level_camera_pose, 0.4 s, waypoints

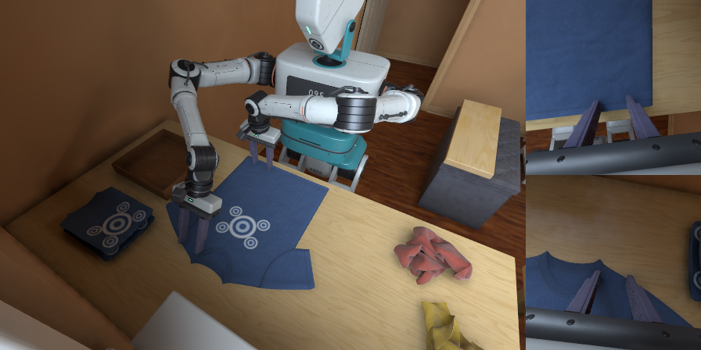R -203 670 395, -21 91 -36, -86 0 51, 50. L -2 670 731, 5 99 9, -87 0 50, 50. Base. Camera 690, 0 71 70, 100 0 0
R449667349479591464414500551050 L500667433505599509413500550050 B500500500

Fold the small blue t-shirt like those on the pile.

R449669349479591465414500551050 L500669433
